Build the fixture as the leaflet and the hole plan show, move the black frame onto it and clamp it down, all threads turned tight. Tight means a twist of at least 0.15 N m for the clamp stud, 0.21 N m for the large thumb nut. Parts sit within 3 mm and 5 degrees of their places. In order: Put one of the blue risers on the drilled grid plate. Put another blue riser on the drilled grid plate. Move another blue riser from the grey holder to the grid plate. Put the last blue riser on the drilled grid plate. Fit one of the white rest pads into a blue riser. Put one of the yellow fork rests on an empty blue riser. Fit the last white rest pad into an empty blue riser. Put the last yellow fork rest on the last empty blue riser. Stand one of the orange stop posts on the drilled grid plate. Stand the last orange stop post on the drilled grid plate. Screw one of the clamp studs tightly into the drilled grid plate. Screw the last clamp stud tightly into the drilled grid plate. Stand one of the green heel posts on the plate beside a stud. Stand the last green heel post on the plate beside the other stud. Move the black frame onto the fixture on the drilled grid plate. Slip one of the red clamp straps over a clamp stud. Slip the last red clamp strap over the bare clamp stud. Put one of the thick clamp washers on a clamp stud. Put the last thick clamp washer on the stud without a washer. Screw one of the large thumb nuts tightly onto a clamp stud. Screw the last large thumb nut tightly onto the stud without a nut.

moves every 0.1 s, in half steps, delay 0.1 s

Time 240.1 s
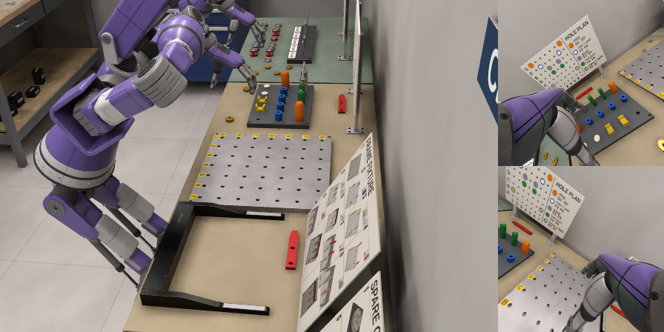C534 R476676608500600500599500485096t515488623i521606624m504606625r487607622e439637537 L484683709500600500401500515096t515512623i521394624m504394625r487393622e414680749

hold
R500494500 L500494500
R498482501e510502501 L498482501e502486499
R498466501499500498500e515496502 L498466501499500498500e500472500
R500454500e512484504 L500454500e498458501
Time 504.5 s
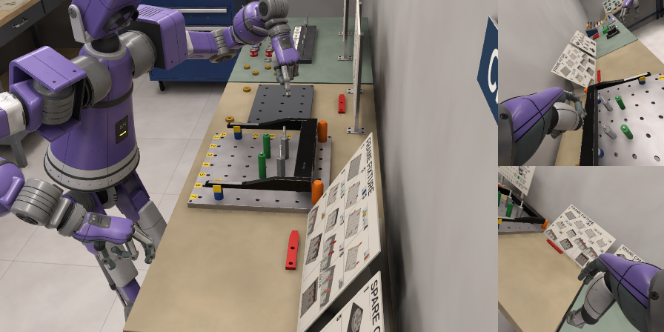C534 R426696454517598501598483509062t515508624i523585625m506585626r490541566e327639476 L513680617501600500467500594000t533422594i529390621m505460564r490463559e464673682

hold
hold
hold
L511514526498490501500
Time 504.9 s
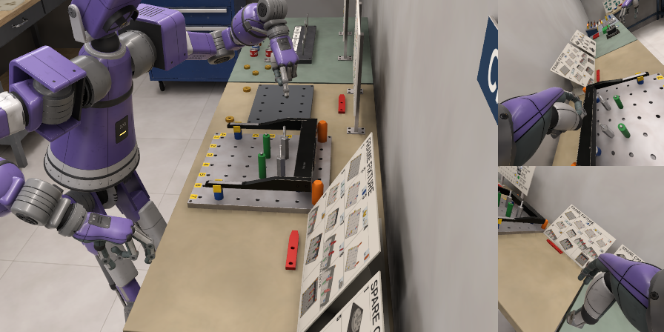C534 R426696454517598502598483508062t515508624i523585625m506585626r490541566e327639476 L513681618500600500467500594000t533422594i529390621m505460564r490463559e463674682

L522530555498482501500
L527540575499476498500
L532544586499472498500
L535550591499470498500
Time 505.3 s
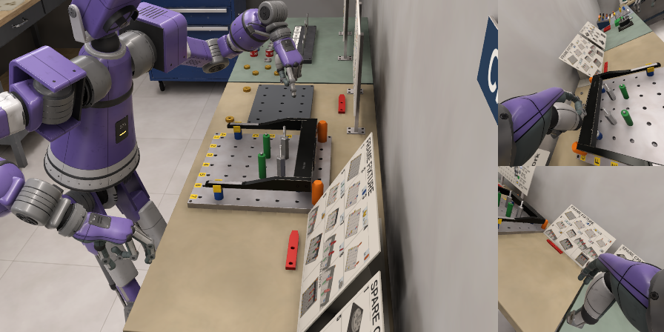C534 R426696454517598502598483509062t515508624i523585625m506585626r490541566e327639476 L517688630501600499453502588000t533422594i529390621m505460564r490463559e457681682

L535550591499470498500
L534550594499470498500
L534550594501470497500
L535550591501470497500
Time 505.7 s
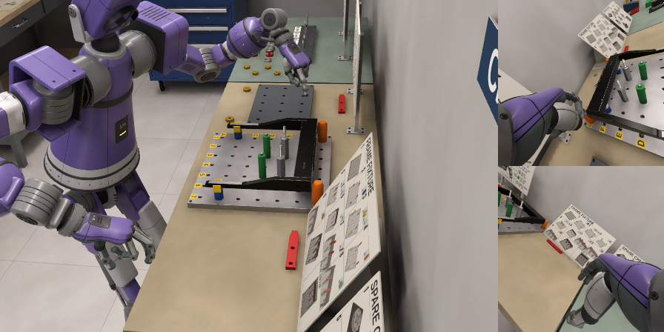C534 R426696454517598502598483508062t515508624i523585625m506585626r490541566e327639476 L525699650502600497435504576000t533422594i529390621m505460564r490463559e449689681

L537548590499470498500
L536548593501470497500
L536550593501468497500
L536550593501468497500
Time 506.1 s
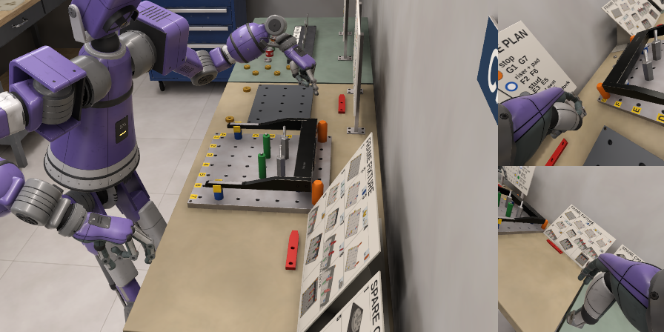C534 R426696454517598502598483508062t515508624i523585625m506585626r490541566e327639476 L532709670504600496420505559000t533422594i529390621m505460564r490463559e446691681

L536548593501470497500
L536548593502470496500
L538550592502470496500
L537548590501470497500
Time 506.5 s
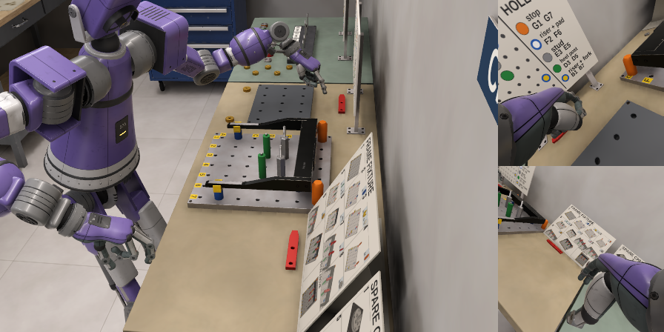C534 R426696454517598502598483508062t515508624i523585625m506585626r490541566e327639476 L539720691506600497408507539000t533422594i529390621m505460564r490463559e448691680

L534544587501470497500
L530538576502474496500
L523528556502482496500
L514516531502490496500
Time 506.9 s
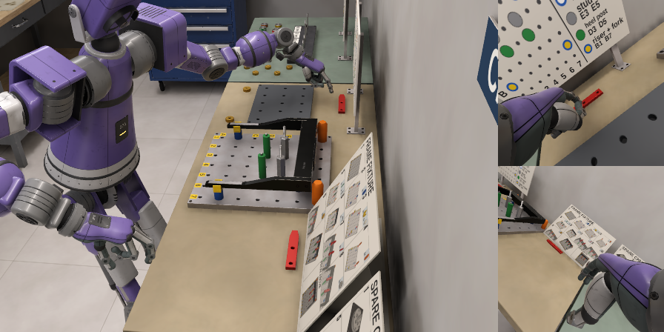C534 R426696454517598502598483508062t515508624i523585625m506585626r490541566e327639476 L546729708508600497402508521000t533422594i529390621m505460564r490463559e455686680

L506504510
L502500503502498499500
hold
hold
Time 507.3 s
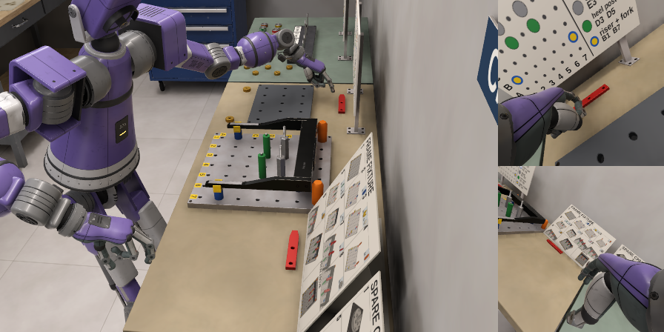C534 R426696454517598502598483508062t515508624i523585625m506585626r490541566e327639476 L547731710509600498402509518000t533422594i529390621m505460564r490463559e458685679

hold
hold
hold
L501500497
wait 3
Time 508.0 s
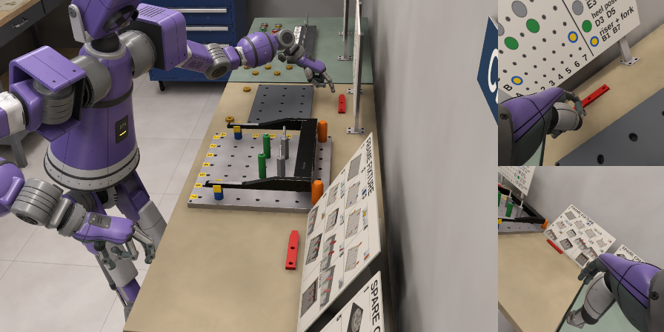C534 R426696454517598502598483508062t515508624i523585625m506585626r490541566e327639476 L547731710509600499402509518000t533422594i529390621m505460564r490463559e458685679

L501500502
hold
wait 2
L511504487
L523510472
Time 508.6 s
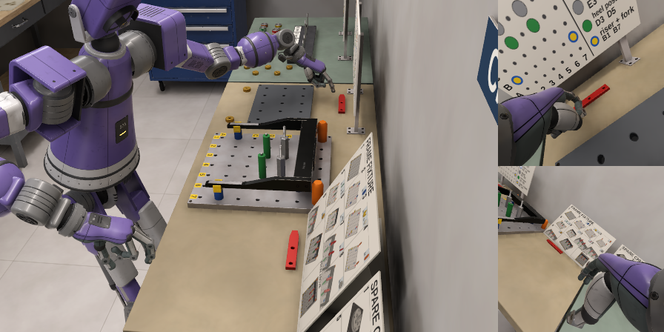C534 R426696454517598502598483508062t515508624i523585625m506585626r490541566e327639476 L547731710509600498402509518000t533422594i529390621m505460564r490463559e458685679

L529512466
L528512469
L528512469
L527512467
